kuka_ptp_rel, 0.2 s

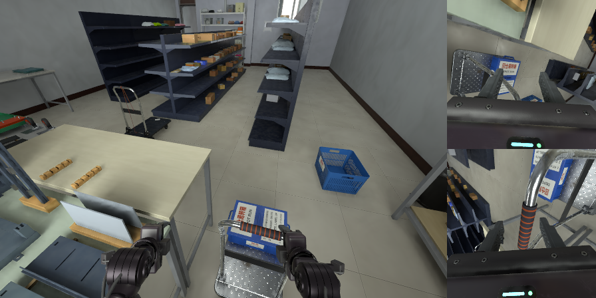R joints -28 11 -15 134 21 -52 -93, 450 -191 859, 78 0 -63, -63 0 -78, 60. L joints -22 17 -17 135 22 -65 -89, 453 191 873, 71 0 -70, 70 0 71, 60. Torso joints 695. Base. Head 0 34. Camera 141 0 1425, 82 0 -57, 0 -100 0

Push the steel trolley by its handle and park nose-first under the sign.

R: PTP_REL {A1 -5.28, A2 0.33, A3 0.43, A4 -3.28, A5 -1.79, A6 16.16, A7 2.31}
L: PTP_REL {A1 0.05, A2 -0.11, A3 0.07, A4 -0.08, A5 -0.12, A6 -0.02, A7 0.00}
